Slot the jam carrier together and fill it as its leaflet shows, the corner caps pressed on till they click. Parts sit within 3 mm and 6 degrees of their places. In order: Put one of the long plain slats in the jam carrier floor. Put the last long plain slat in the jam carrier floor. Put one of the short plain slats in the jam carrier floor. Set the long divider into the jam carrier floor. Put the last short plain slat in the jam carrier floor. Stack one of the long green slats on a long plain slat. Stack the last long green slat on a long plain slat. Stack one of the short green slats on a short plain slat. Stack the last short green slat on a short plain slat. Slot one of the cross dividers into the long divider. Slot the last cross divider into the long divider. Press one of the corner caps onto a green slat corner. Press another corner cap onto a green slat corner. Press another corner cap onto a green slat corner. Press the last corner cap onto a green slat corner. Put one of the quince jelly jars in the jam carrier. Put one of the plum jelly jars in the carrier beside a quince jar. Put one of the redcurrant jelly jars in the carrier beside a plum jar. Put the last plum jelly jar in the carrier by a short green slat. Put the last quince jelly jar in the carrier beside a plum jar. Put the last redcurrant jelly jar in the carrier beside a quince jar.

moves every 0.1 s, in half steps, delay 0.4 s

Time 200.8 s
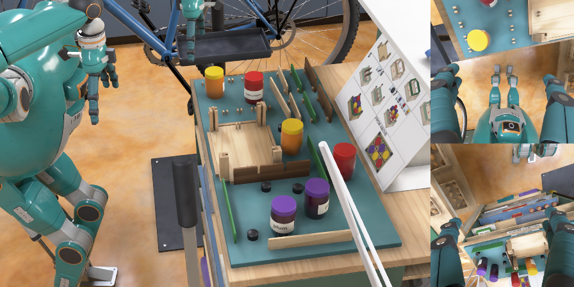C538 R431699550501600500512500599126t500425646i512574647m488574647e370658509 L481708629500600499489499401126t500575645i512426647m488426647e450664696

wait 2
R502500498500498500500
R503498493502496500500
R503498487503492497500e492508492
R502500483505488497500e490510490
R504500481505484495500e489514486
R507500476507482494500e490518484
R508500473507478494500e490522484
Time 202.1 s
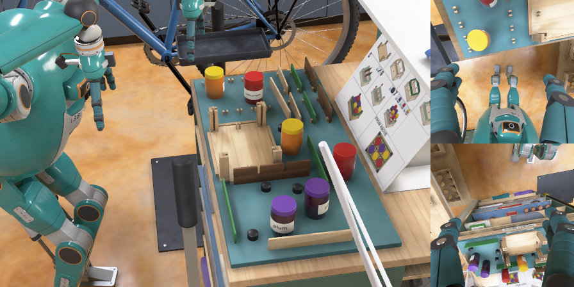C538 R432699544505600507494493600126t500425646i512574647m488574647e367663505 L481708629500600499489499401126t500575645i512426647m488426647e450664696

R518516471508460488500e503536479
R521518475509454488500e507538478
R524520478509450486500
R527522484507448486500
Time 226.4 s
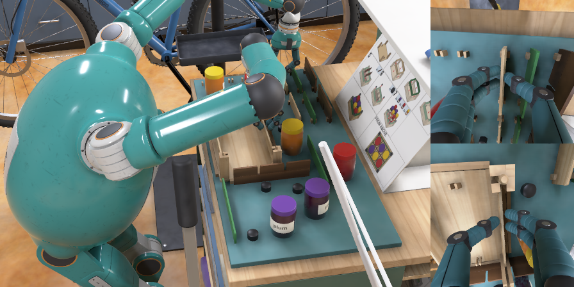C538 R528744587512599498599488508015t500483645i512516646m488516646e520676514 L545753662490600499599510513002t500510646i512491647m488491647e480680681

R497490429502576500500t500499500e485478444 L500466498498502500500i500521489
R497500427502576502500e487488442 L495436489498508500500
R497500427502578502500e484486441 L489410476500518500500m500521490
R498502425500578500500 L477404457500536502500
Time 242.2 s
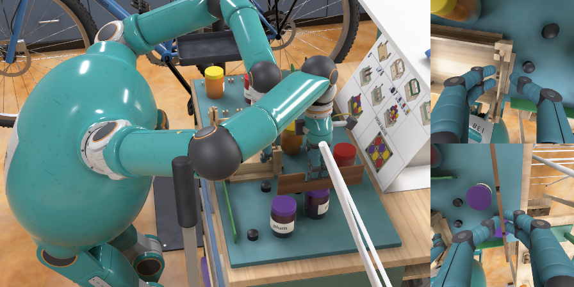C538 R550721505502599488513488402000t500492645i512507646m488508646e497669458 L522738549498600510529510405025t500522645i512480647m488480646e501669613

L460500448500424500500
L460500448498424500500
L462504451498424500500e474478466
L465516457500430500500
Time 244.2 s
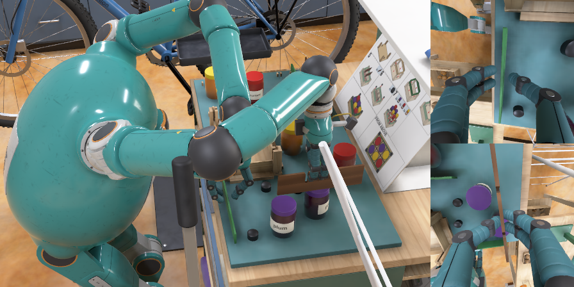C538 R550721505502599488513488402000t500492645i512507646m488508646e497669458 L502752522489599498599511513017t500518645i512484647m488483646e493666591

Lt500496501i500505500m500504501
Lt500495500i500505500m500504500
Lt500499499i500501499m500504500
Lt500500499m500505500
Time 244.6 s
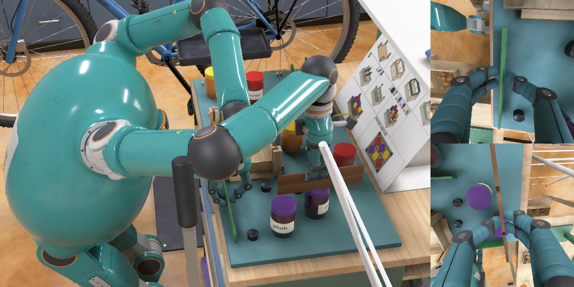C538 R550721505502599488513488402000t500492645i512506646m488508646e497669458 L502754522490599498599511513006t500512645i512491647m488488646e493668591

L500496500m500505500
L500480500t500490496i500508497m500505497
L502456500t500479489i500516493m500512493
L502426502t500470483i500523489m500519489
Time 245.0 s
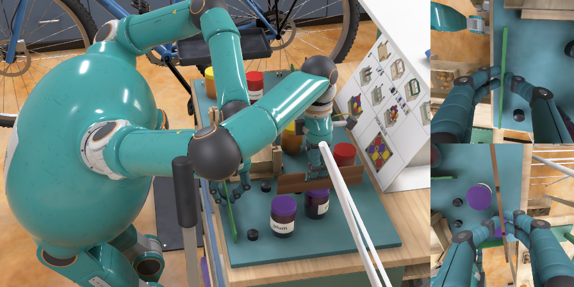C538 R550721505502599488513488402000t500491645i512506646m488508646e497669458 L502754522490599498599511513003t500512646i512492647m488491647e493668591

L498406512t500471483i500522488m500520489
L498402534t500473483i500522488
L494418562500500502500t500473484i500523488
L490448591498500502500e509468604
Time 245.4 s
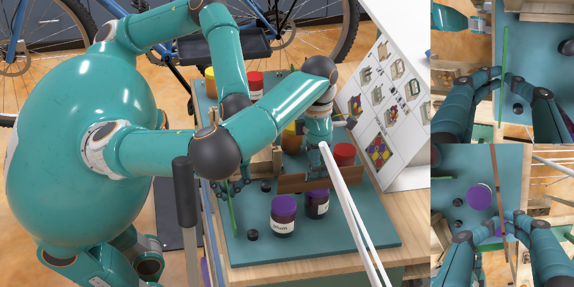C538 R550721505502599488513488402000t500491645i512506646m488508646e497669458 L502745522490599498599510513000t500509645i512493646m488493646e492663592

L489476614496500501500
L490492626
L487498629498500502500
L487500627498500502500
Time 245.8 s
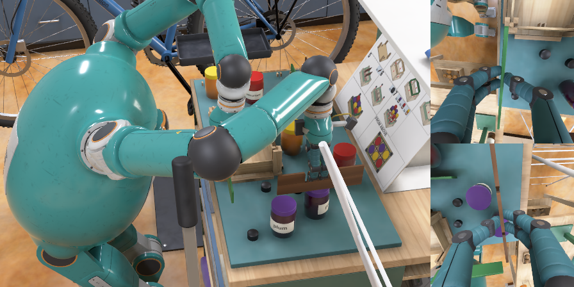C538 R549721505502599488513488402000t500491645i512506646m488508646e497669458 L500727535490599497599511513000t500509645i512493646m488493646e491654608

L488502619498500502500
L491506600498500502500
L492512574e477508570
L497520542e487506535
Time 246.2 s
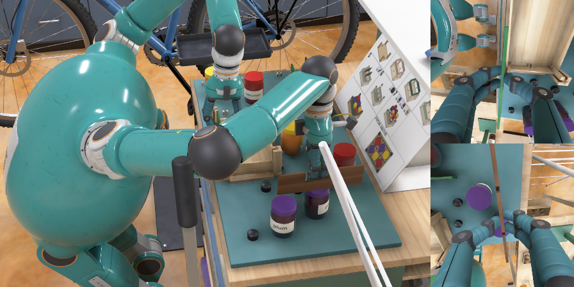C538 R549721505502599488513488402000t500491645i512506646m488508646e497669458 L498726563489599494599511512000t500509645i512493646m488493646e488651637

L498518518
L499510504500500502500
hold
L500500500
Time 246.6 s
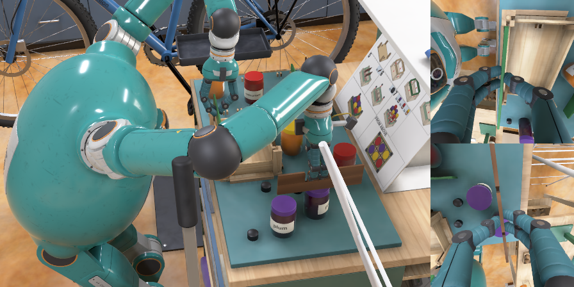C538 R549721505502599488513488402000t500491645i512506646m488508646e497669458 L496729580489599492599512512000t500509645i512493646m488493646e484653654

hold
L500502500502500498500
L498508500501498494500
L498512500499496492500
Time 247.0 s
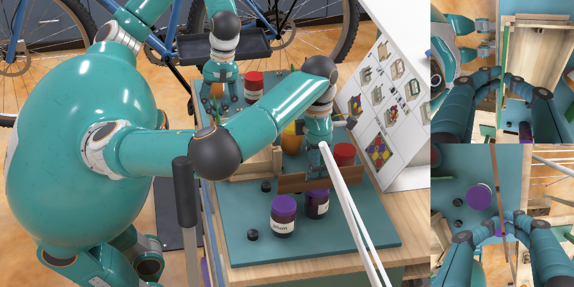C538 R550721505502599488513488402000t500491645i512506646m488508646e497669458 L496730580488599492598513512000t500509645i512493646m488493646e484654654

L498514502
L500514502
L500512502
L500510500504500501500
L500508500506500499500t500474485i500524487
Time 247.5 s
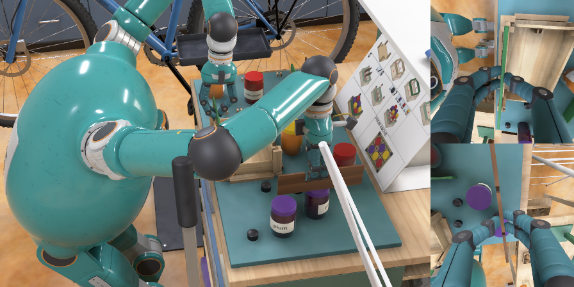C538 R550721505502599488513488402000t500491645i512506646m488508646e497669458 L496732580492599492599509514000t500509645i512493646m488493646e483653654

L500508500508500501500
L500508500506500501500
L500506498506500501500
L500502500
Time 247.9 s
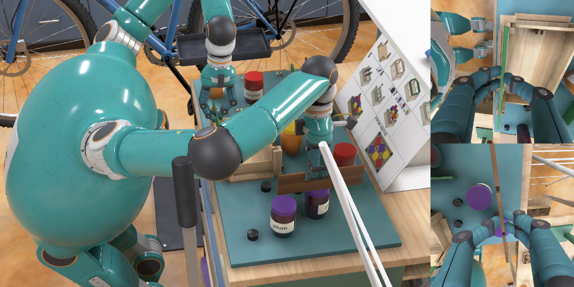C538 R550721505502599488513488402000t500491645i512506646m488508646e497669458 L496735580492600494599508514000t500509645i512493646m488493646e485653653

hold
hold
L500512500
L500524500
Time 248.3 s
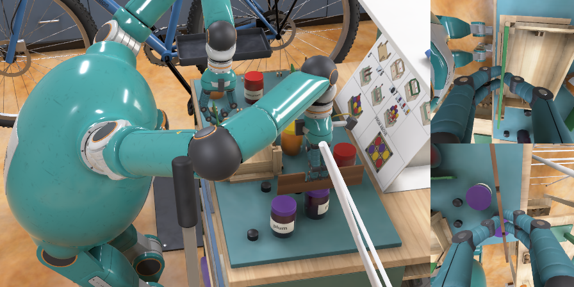C538 R550721505502599488513488402000t500491645i512506646m488508646e497669458 L496736580492600498599508515000t500509645i512493646m488493646e486653650

L500530500
L500530500
L500524500
L500516502
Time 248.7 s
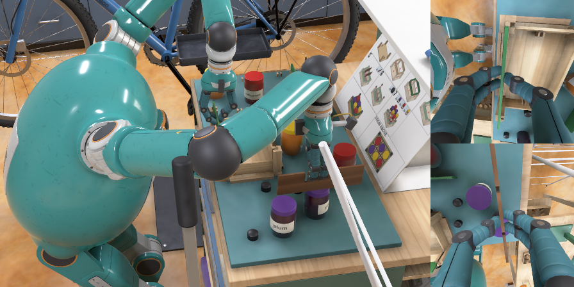C538 R549721505502599488513488402000t500491645i512506646m488508646e497669458 L496738580492600498599508515000t500509645i512493646m488493646e487654649

hold
L500502500
hold
Rm500480490
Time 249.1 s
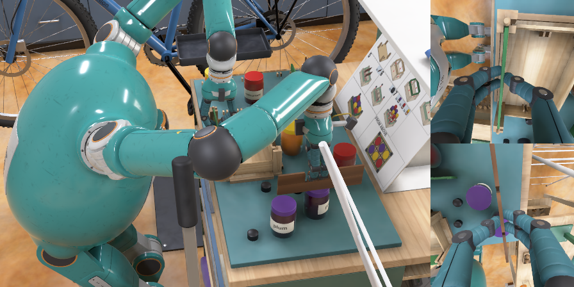C538 R550721505502599488513488402000t500491645i512506646m488508646e497669458 L496743580492600498599508515000t500509645i512493646m488493646e489656648

Lt500480489i500519490m500516492
Lt500493497i500507497m500506498
L500500500t500501500i500499500m500499500
L500498500t500502500i500498500m500498500
L500496500t500503500i500497500m500497500
L502482500t500504500i500496500m500496500
L506464499t500513500i500487500m500488500
L523436493t500510500e482480502
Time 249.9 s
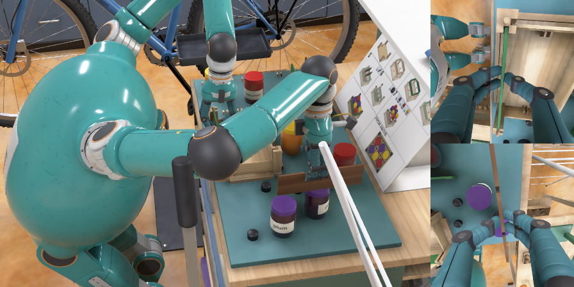C538 R550721505502599488513488402000t500491645i512506646m488508646e497669458 L496744580492600498599508515002t500511645i512492647m488491646e489656648

L546418488e485480494
L577426480
L604450473500502502500t500501500
L623476468
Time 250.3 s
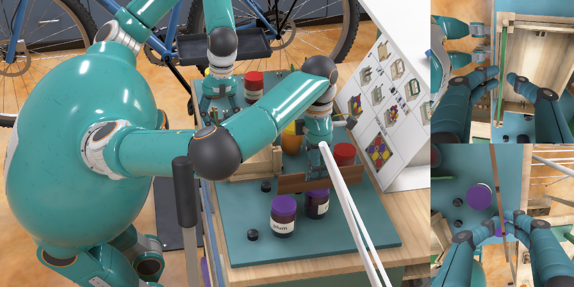C538 R549721505502599488513488402000t500491645i512506646m488508646e497669458 L498736580492600498599508515021t500521645i512482647m488482646e486653649

L629496467
L627506466
L623512468502502498500
L613526472
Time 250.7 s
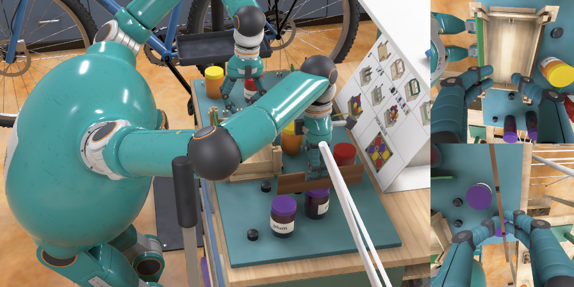C538 R550721505502599488513488402000t500491645i512506646m488508646e497669458 L519723574491600498599510514027t500523645i512478647m488479646e491656641

L600544475
L583560479500500498500
L561574484
L538568491500502498500
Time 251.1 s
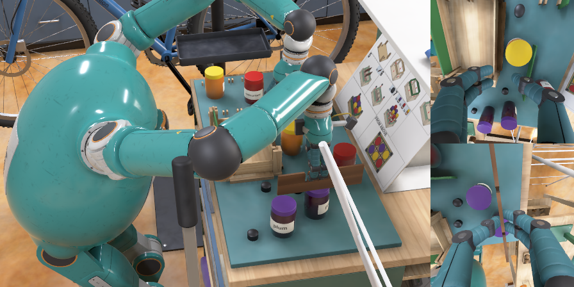C538 R549721505502599488513488402000t500491645i512506646m488508646e497669458 L545726568489599499599511513027t500523645i512478647m488479646e501667624

L517548496
L504528499
hold
hold
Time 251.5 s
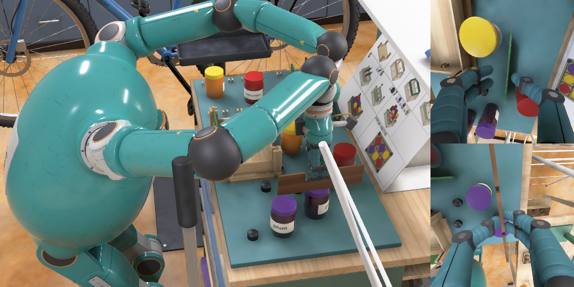C538 R550721505502599488513488402000t500491645i512506646m488508646e497669458 L559739564489599499599511512027t500523645i512478647m488479646e506682611

L500500500
hold
L500508500t500495500i500505500m500504500
L500524502500498500500
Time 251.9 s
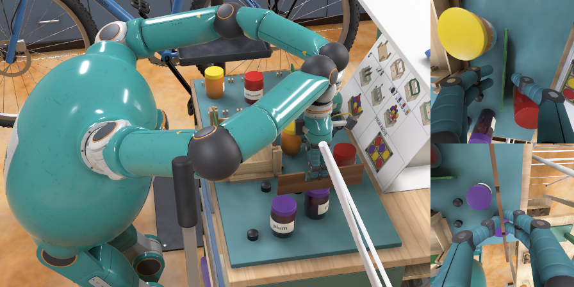C538 R550721505502599488513488402000t500491645i512506646m488508646e497669458 L559743564490599499599510512027t500523645i512478647m488479646e506683611

L500538502i500505500m500504500
L500542500t500495500i500505500m500504500e504514501
L500538500t500495500i500505500m500504500e504512499
L500528500t500495500i500505500m500504500
L500518500t500495500i500505500m500504500
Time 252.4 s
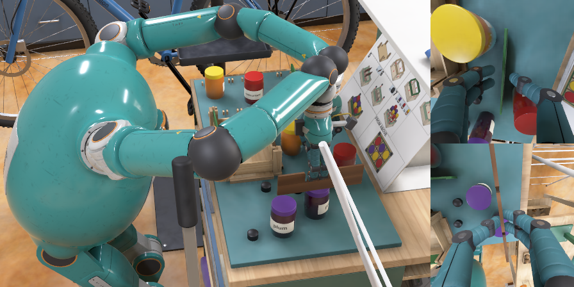C538 R549721505502599488513488402000t500491645i512506646m488508646e497669458 L559746564490599499599510513020t500519645i512482647m488481646e507684611

Lt500495500i500505500m500504500
Lt500495500i500505500m500504500
Lt500495500i500505500m500504500
Lt500499500i500501500m500504500
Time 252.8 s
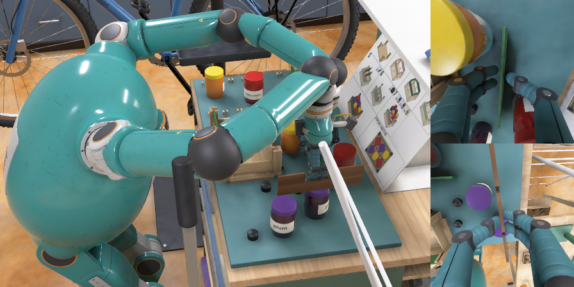C538 R550721505502599488513488402000t500491645i512506646m488508646e497669458 L559754564490599499599510513009t500513645i512487647m488486646e508687612

L500490500t500501500m500505500
L500474500t500494498i500506498m500503499
L500444500t500482491i500514494m500510495
L498410502t500472484i500521489m500517491
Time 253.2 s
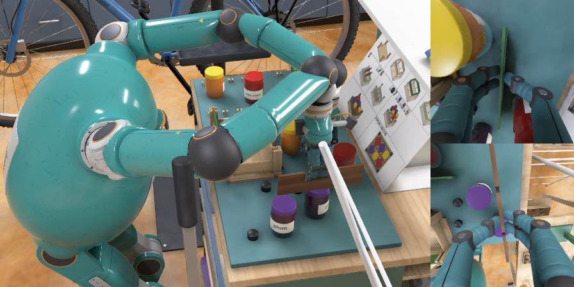C538 R550721505502599488513488402000t500491645i512506646m488508646e497669458 L559754564490599499599510513002t500510646i512490647m488490647e508688612

L482396514498500502500t500471482i500523488m500521489
L456406530t500473483m500521489
L433434548498500502500
L418464558496500501500
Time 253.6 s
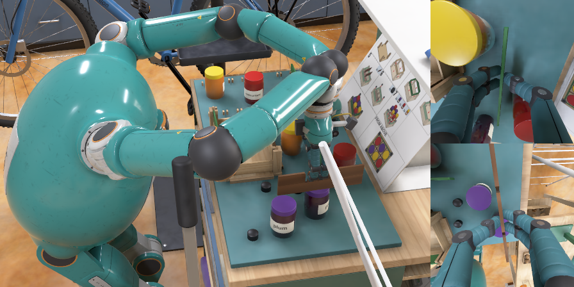C538 R550721505502599488513488402000t500491645i512506646m488508646e497669458 L559742564490599498599510513000t500508645i512492647m488491646e506682611

L411488561496500503500e463450610
L414498557496500503500
Rt500524487i500473482m500480489 L423506552496500503500
L449518536
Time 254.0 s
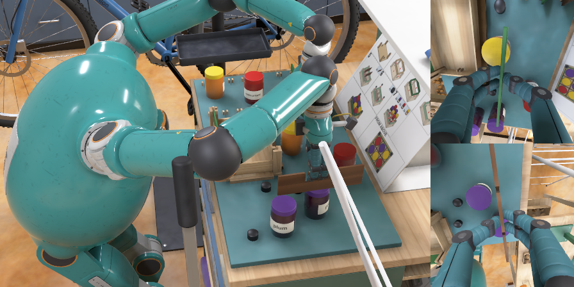C538 R550721505502599488513488402000t500491645i512506646m488508646e497669458 L546727573490599496599510513000t500507645i512492647m488491646e501667630

L475522519
L491518505500500502500
hold
hold
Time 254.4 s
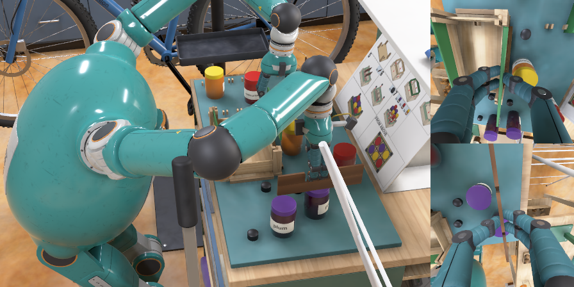C538 R549721505502599488513488402000t500491646i512506646m488508646e497669458 L530728584489599493599512512000t500507645i512492647m488491646e494662648

hold
L500504502494496497500
L499510504489494492500
L499514504489496494500
L500514502494498497500
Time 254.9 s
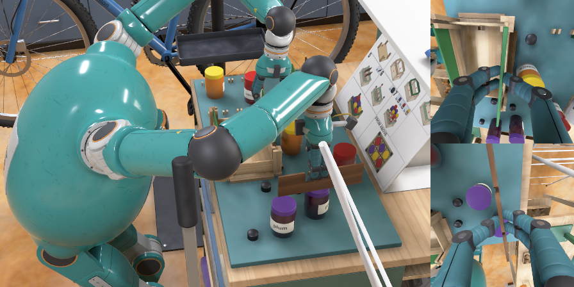C538 R550721505502599488513488402000t500491646i512506646m488508646e497669458 L529730585488599493598513512000t500507645i512492647m488491646e494663649

L500512500
L500510502504500501500
L500508500506500501500
L500508500508500501500
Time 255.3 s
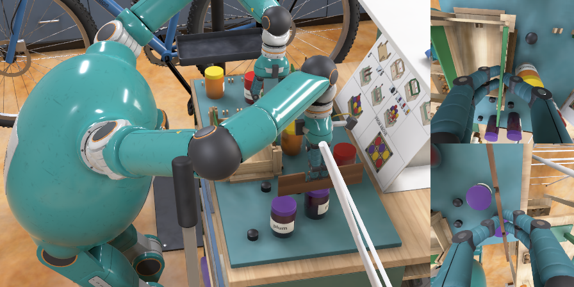C538 R549721505502599488513488402000t500491646i512506646m488508646e497669458 L529733585492599487598510515000t500507645i512492647m488491646e492664654

L500508498508500501500
L500506498506500501500m500522488
hold
hold
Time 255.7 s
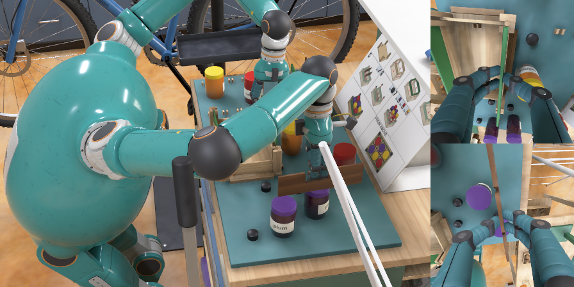C538 R550721505502599488513488402000t500491646i512506646m488508646e497669458 L529735585492599490598510515000t500507645i512492647m488491646e493664652

hold
L500512500
L500524500
L500530500
